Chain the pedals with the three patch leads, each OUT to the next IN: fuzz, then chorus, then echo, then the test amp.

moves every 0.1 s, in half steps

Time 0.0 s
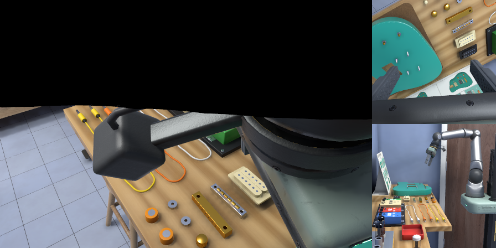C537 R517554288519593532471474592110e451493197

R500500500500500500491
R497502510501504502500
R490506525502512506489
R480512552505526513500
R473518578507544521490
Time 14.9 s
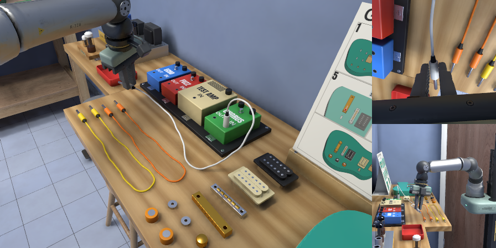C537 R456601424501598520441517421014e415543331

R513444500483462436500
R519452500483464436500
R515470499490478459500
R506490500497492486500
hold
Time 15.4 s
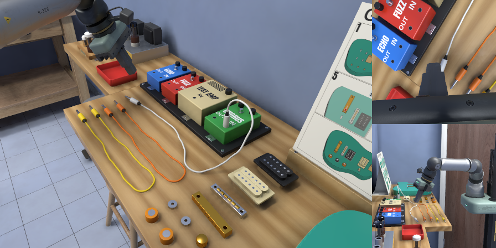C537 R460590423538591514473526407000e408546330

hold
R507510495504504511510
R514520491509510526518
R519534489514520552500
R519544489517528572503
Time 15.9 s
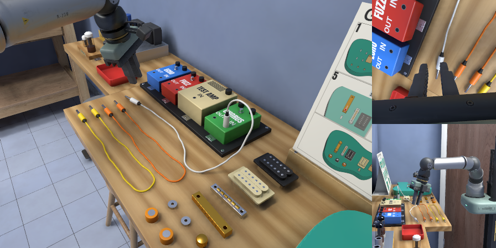C537 R462596421513597519456523413021e412542330

R514548493514530580500
R500548500508528576500
R496540506504518554500e563516511
R494530506501508527500
R493516505500504511500
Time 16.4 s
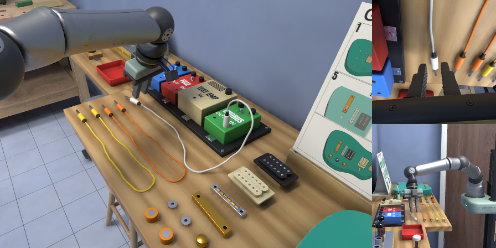C537 R462607422470592526435500424021e430542332

R498504501
hold
hold
R495510504
R490522508500498500500
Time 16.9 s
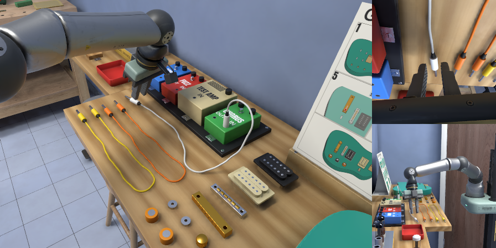C537 R462608422469591527434500425021e430542332

R485534512
R488538513
R489530510
R492520507
hold
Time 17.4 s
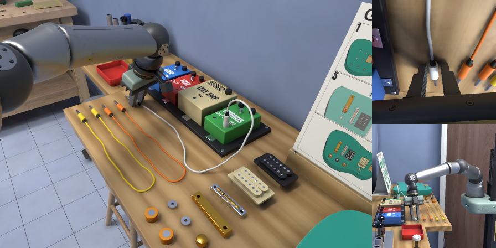C537 R459616425469591526435500424021e430547334

R500502500
R500502500500500500479
hold
hold
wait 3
R500482500499498496500
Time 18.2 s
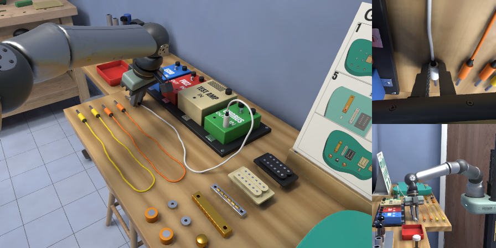C537 R459616425469591526435500424013e430547334

R502462499499494490500
R502444499496484470500
R504436499491474450500e459496493
R502436499489470440500
R506444500490468438500
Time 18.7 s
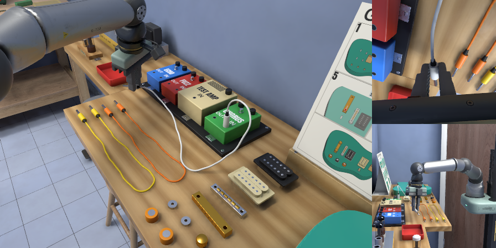C537 R460601425498598517452514413013e423545333

R510448499490466436500
R512450498488468436500
R516454497488468436500
R524458496490468436500
R533466497490466436500e418532485
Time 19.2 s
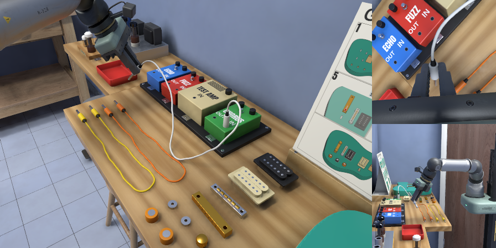C537 R463589424546588514489521403013e406547330

R542474500490466436500
R550486510490468436500
R554496521490470438500
R557512535492474448500
R557524539493480462500
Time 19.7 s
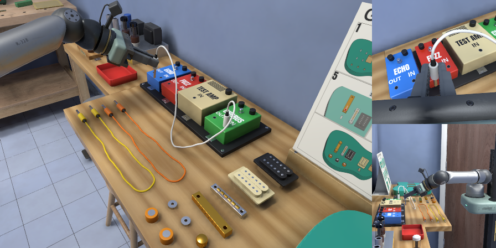C537 R478585428583548529531503405013e393563329

R542528529498490482500
R525528517
R509516507500500500500
hold
hold
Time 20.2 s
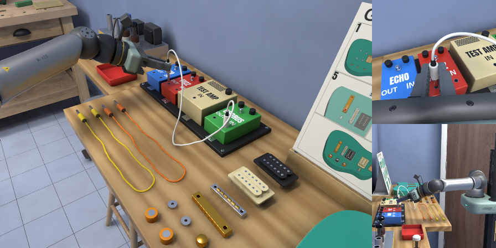C537 R484590433586541531535499406013e398569332

hold
R500506500
R500510500502500499500
R500518500
R500524500
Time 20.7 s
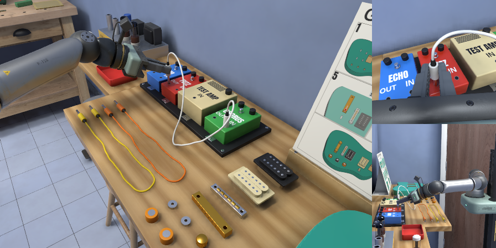C537 R484593433586540532535500406013e397570331

R502530499
R500532500
R500536500
R500538500
R500544500
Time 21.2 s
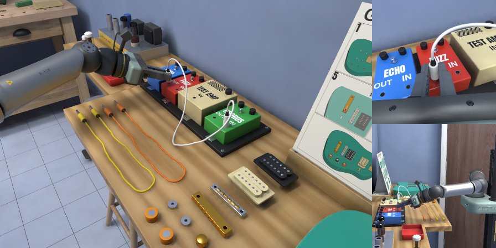C537 R484598433587538533535500406013e397575331

R500544500
R500534500
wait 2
R500520500
R500510500
R500504500
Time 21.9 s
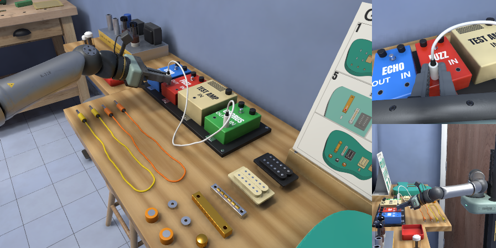C537 R484599433586539532535500406013e397575331

R500498500
hold
hold
R497498499498500501510
R495498498498500501509
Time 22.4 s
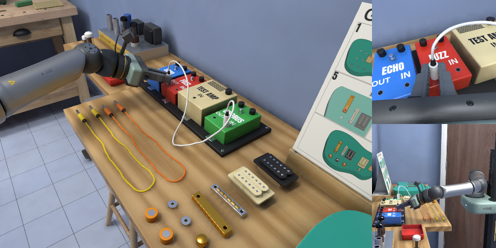C537 R484599433586540532535499406016e397574332

hold
hold
hold
hold
hold
R485488493e483502493
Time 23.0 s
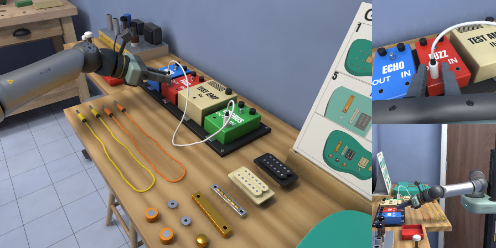C537 R484599433586541532535499406022e397574331

R467474486501502504500e469488485
R456464478509516524500
R454458472514530546500
R457462469516536558500
R463468467516538562500
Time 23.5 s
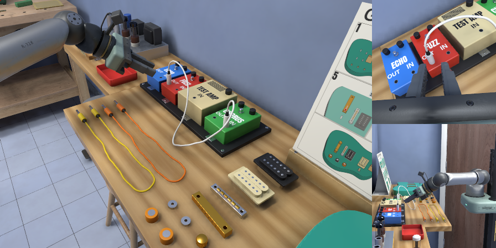C537 R474591427578558523519513403022e395559330

R467476467516540562500
R469484466518540562500
R468498465518538564500e528444490
R468510465518538564500e523448487
R470522468516538562500
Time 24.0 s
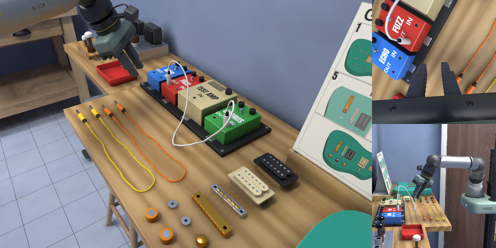C537 R463587417534593514465527410022e404541327

R471530472516538562500
R473540478518540562500
R472546482517538560500
R475552490516534556500e520482497
R478558499512530547500e518498504
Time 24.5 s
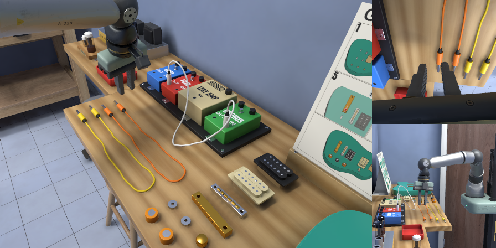C537 R455599412485595527425507434022e409531324

R482550504508516527500e511508507
R487536507
R496518506
R499506503
hold
